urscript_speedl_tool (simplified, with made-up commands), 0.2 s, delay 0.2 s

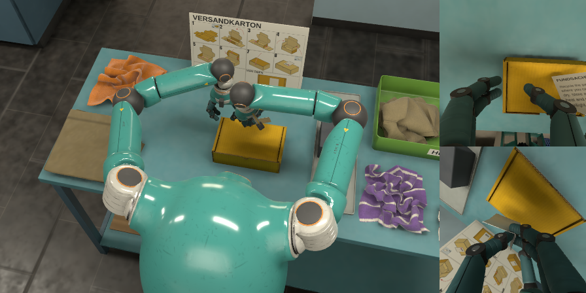R 48 1301 939, 16 93 33, -83 30 -46, 0, tips 0 -5 145, 12 2 146, -12 4 146. L -47 1354 989, -1 100 0, 97 1 -22, 36, tips 0 27 146, 12 -26 147, -12 -26 147. Base. Camera 2287, -4 84 54, 100 5 0

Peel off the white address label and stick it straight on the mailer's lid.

right: speedl(in_tool([0.005, 0.000, 0.004, -0.05, -0.08, 0.31]), a=5)
right: rq_move(255)
right: set_thumb([0.000, 0.000, 0.000])
right: set_index([0.000, 0.000, 0.000])
right: set_middle([0.000, 0.000, 0.000])
left: speedl(in_tool([0.000, 0.000, 0.000, 0.00, 0.00, 0.00]), a=5)
left: rq_move(181)
left: set_thumb([0.000, 0.000, 0.000])
left: set_index([0.000, 0.000, 0.000])
left: set_middle([0.000, 0.000, 0.000])
set_base([0.000, 0.000, 0.00])
